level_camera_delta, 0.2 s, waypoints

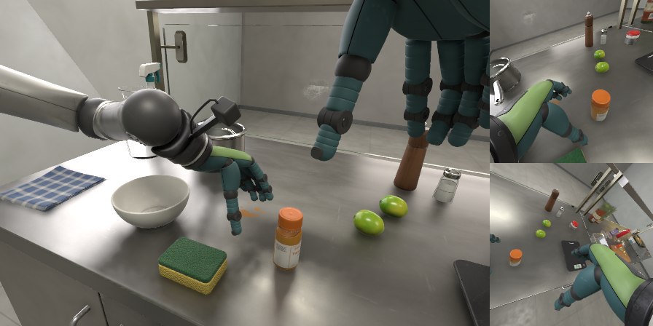R 111 63 202, 0 100 0, 89 0 46, 96, tips 15 -12 123, 21 106 124, 4 106 125, -13 107 122, -28 104 102. L 22 260 382, 39 90 -20, -49 2 -87, 96, tips 15 9 124, 21 -101 125, 4 -102 126, -13 -99 122, -28 -104 102. Camera 348, 1 42 91, 100 -3 0

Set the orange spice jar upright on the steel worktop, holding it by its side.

L486460507500500500501t501503500i500496500m500496500r500492499l500500500
